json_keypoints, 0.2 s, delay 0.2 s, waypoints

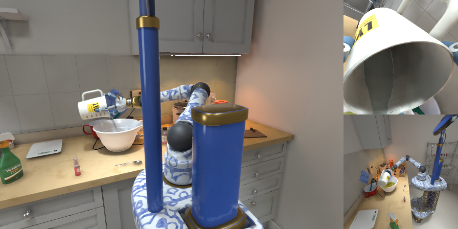R 589 254 272, 40 91 -11, 92 -39 8, 112, tips 0 -72 146, 51 30 147, -52 31 146. Base. Camera -542 294 497, 89 -38 -25, -39 -92 -1
{"arm": {"points": [541.4, 144.3, 285.2, 529.0, 279.4, 266.5, 649.8, 227.7, 277.2], "thumb": [0.0, -71.7, 146.2], "index": [51.0, 30.3, 146.7], "middle": [-52.4, 30.6, 146.3]}, "base": [0.0, 0.0, 0.000]}

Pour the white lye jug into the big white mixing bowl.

{"arm": {"points": [540.8, 138.9, 278.9, 535.1, 272.0, 268.8, 642.6, 225.4, 275.9], "thumb": [0.0, -40.8, 146.5], "index": [17.9, 10.4, 140.7], "middle": [-17.7, 10.7, 140.4]}, "base": [0.0, 0.1, 0.000]}
